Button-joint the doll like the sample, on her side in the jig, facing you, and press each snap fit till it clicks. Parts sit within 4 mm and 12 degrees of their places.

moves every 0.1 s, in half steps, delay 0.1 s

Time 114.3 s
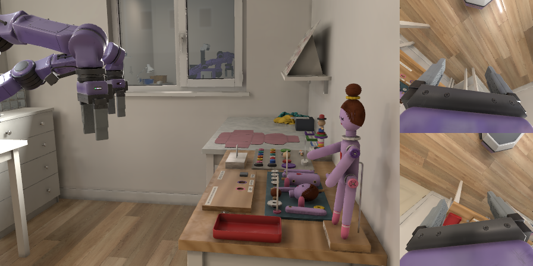C510 R434542470500600500447500585094e360475508 L420546593500600500447500585094e338507601

hold
R500494500 L500494500
R500480500e500482500 L500480500e501482498
R500462500e500464500 L500462500e500464500
R498452499e500450500 L498452499e499448502
R498456499e502452501 L498456499e499452502
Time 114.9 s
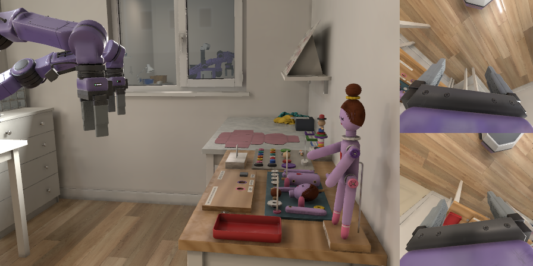C510 R434539470500600499447500585094e360472508 L420543593500600500447500585094e338504601

R500470500e502466501 L500470500e499466502
hold
hold
hold
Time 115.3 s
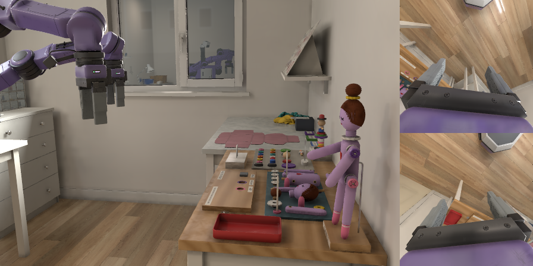C510 R434533470500600500447500585094e360466508 L420537593500600500447500585094e338498601

hold
R497498501
hold
L492502503500504500500
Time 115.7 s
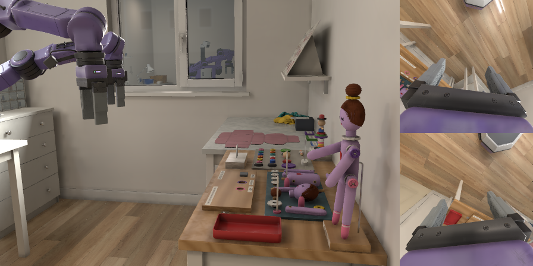C510 R434533470500600500447500585094e360466508 L420537593500600500447500585094e338498601

L482506507500510500500
L455516517500520500500
L424528527500536500500
L393536538500550500500e408464623
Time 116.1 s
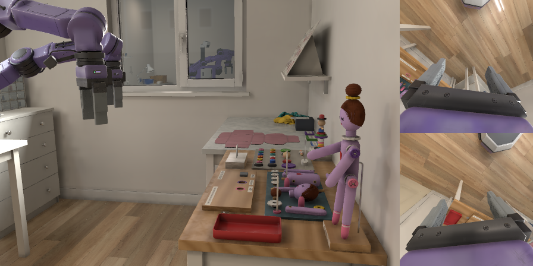C510 R434533470500600500447500585094e360466508 L417538594500600500452500588094e335495606

L376542543500558500500e399482628
L369546544499562502500e395502622
L369548544499564502500e394516610
L369550544499564502500e392530599
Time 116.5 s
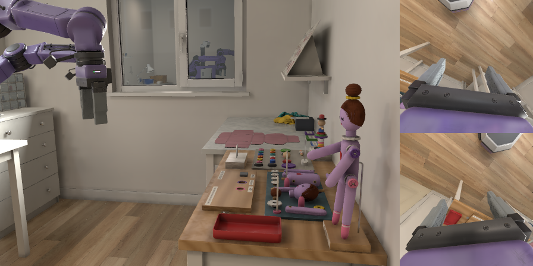C510 R434533471500600500447500585094e360466508 L397545601501600501483499599094e317490628

L368548546499564502500e390540589
L370548545499562502500e391548576
L376546541501558503500e395552565
L397540535501548503500
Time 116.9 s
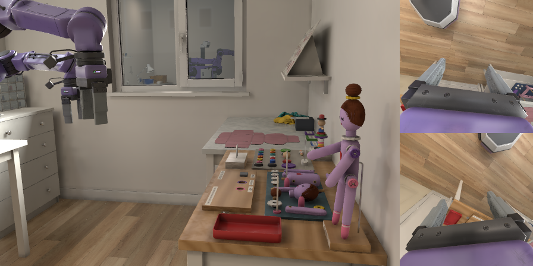C510 R434533470500600500447500585094e360466508 L374554609501600500523500597094e297496645

L425528526500536504500
L458516516500522504500
L482508507
hold
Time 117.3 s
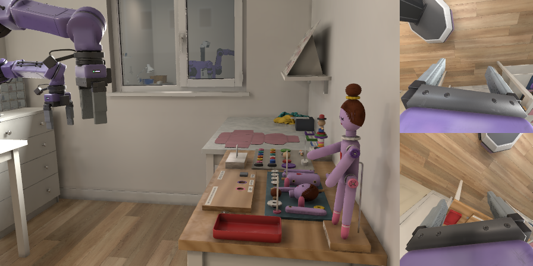C510 R434533471500600500447500585094e360466508 L359560614501600500546500589094e284503652

hold
L499500502500500500500
hold
hold
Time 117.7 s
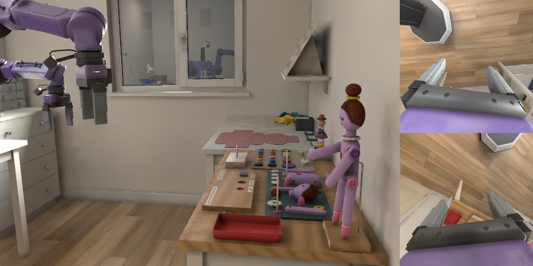C510 R434533470500600500447500585094e360466508 L358560614500600500547500588094e283504652

R500502500
R498510504500500504500
R494524513500500509500e509500495
R491540525502502516500e514500489
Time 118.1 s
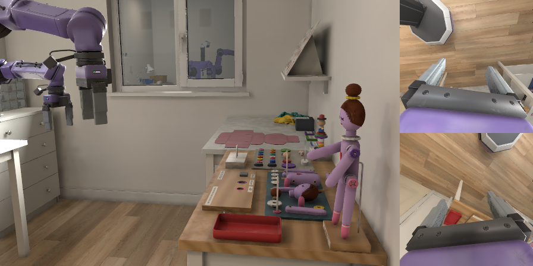C510 R434533471499600500447500585094e360466508 L358560614500600500547500588094e283504652

R484558537501502522500e518500484
R477572547500502530500e526502481
R467584560499500537500e532504477
R457590571497498540500e538504473
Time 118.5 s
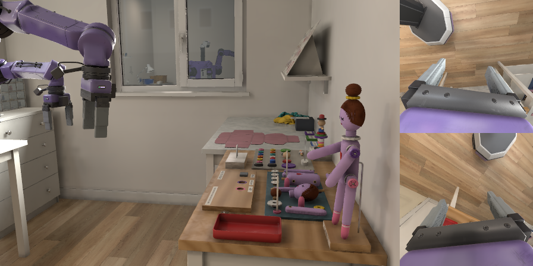C510 R431543476486599500448493585094e364466506 L358560614500600500547500588094e283504652

R446592581495496541500e541506468
R437588588493494541500e542508464
R428580597492490538500e544510460
R421568603491486535500e545512459
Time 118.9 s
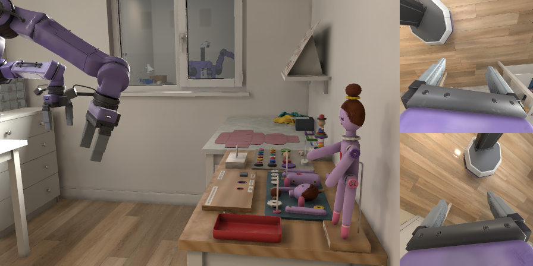C510 R423559490462592496450483585094e371467501 L358560614500600500547500588094e283504652

R417554607491482529500e544514456
R414538609494480524500e543516453
R415520607495480515500e542518451
R421504603497480507500e541520448
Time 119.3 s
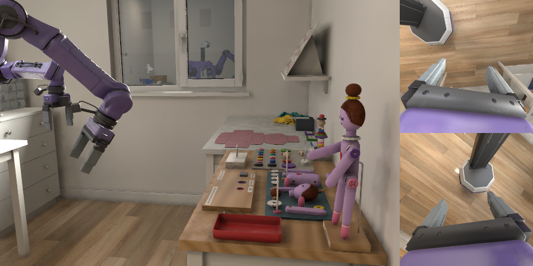C510 R408570509446583486445478581094e379470494 L358560614500600500547500588094e283504652

R429490595497482497500e539520443
R443482584498486484500e538524438
R465476570499496469500e535526430
R491476555503506455500e531528426
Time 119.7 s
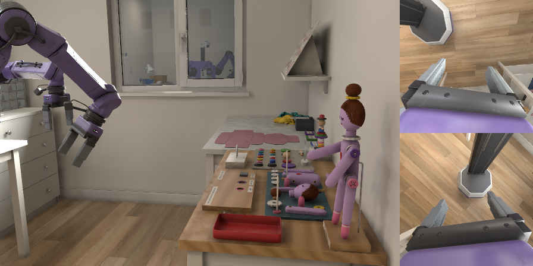C510 R395570526448582477436480574094e385473484 L358560614500600500547500588094e283504652

R513478545508516449500e526530426
R529480539512522448500e522528431
R535478535517526453500e518528440
R536478532519526458500e512524448
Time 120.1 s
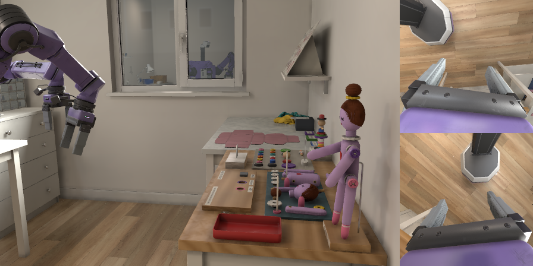C510 R395566536473595482437497578094e390478472 L358560614500600500547500588094e283504652

R533478528520524465500e509520456
R529480524517520472500e507516466
R520482518513514480500e504512476
R513488510510510487500e501508483
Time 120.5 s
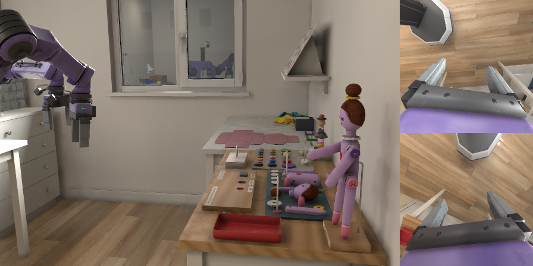C510 R402562541494600496450501586094e392482464 L358560614500600500547500588094e283504652

Re500504491
R502498501
hold
hold
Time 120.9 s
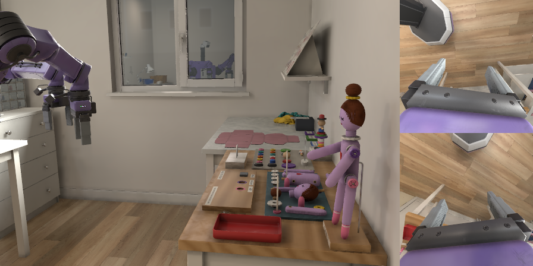C510 R403560542500600500453500589094e392483462 L358560614500600500547500588094e283504652

B502500499
B509500498
B520500495
B532500491
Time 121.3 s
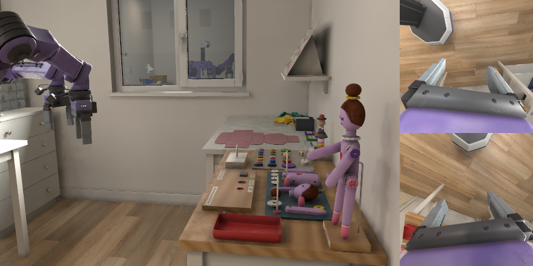C510 R405560543500600501454500589094e393483462 L359560615500600500547500588094e284504653

B543499488
B552499485
B559499485
B565499484
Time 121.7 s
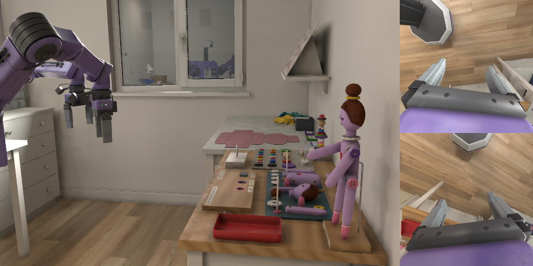C510 R422560549500600500457500590094e406483467 L379560622500600500551500586094e303504662

B568499482
B569499481
B568499482
B566499483
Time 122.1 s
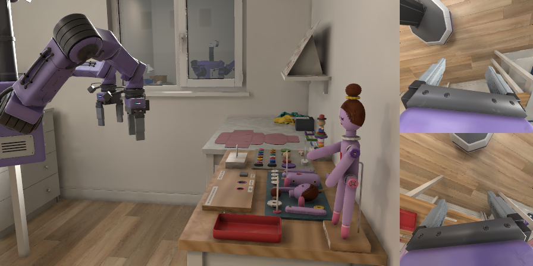C510 R448560556500600500462500592094e427483476 L409560632500600500555500584094e334504675

B561499484
B554499485
B545499488
B536500491
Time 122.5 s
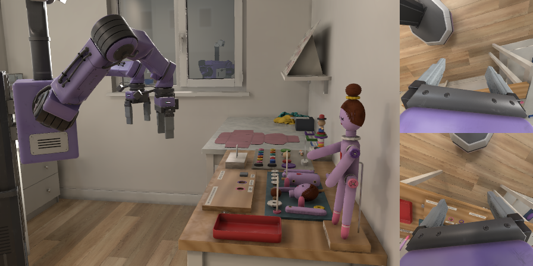C510 R470560562500600500466500594094e446483483 L436560639500600500559500581094e363504686

B525500495
B513500497
B506500495
B510500488
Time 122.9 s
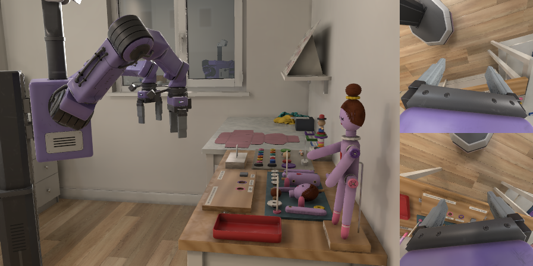C510 R479560564500600500467500595094e455483486 L445560642500600500560500580094e376504691

B521499477
L507502499 B534499465
R513506501 B544498456
B553498448
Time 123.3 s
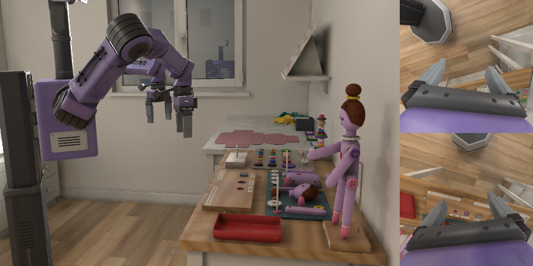C510 R487560559501600500475500597094e458483483 L459560639500600500566500575094e391504693

L503500499 B559497441
B564496435
R502502496 B568496431
R502502496 B570495431
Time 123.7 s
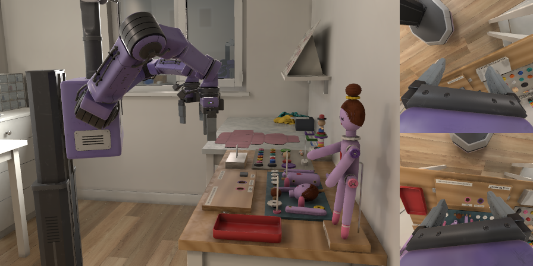C510 R509560545500600500492500600094e466483476 L496560629500600500578500562094e436504694

B569495431
L501500498 B566496433
B562496440
B556497444
